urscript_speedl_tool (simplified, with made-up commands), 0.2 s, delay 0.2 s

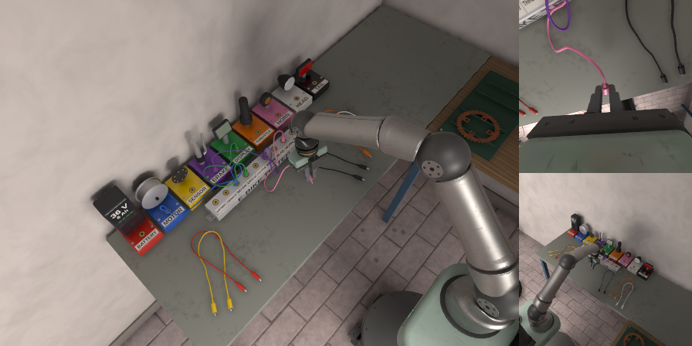R 89 1006 570, 9 98 -16, 86 1 51, 12. Camera 1117, -6 86 50, 100 7 0

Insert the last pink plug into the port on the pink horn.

speedl(in_tool([0.274, 0.087, -0.042, 0.03, 0.82, -0.31]), a=5)
rq_move(255)
